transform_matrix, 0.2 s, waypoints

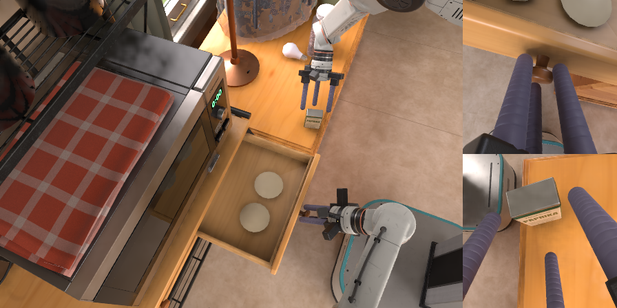R 556 -276 69, -17 64 -75, 74 58 33, 84. L 455 123 118, 72 0 -69, 35 -87 36, 28. Camera 481 425 1047, 25 -38 -89, -91 -42 -7
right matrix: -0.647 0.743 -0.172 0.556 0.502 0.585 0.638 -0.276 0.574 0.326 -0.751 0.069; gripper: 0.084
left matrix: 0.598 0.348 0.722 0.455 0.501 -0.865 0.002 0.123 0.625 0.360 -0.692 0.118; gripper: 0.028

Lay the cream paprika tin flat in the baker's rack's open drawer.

right matrix: -0.647 0.743 -0.169 0.554 0.504 0.584 0.637 -0.265 0.572 0.327 -0.752 0.057
left matrix: 0.603 0.348 0.718 0.450 0.498 -0.867 0.002 0.124 0.623 0.357 -0.696 0.116; gripper: 0.016
